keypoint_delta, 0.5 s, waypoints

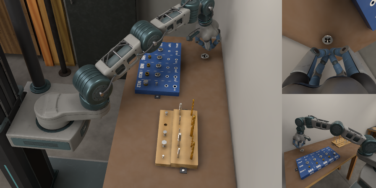R 301 918 1220, 25 94 21, 17 -25 95, 4, tips 0 -10 159, 15 0 158, 0 12 158, -13 0 158. Base. Camera 980, -1 71 70, 100 2 0

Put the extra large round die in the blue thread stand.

R507520506512495511507497502t500505500i492500500m500493499r507500499 B500500500
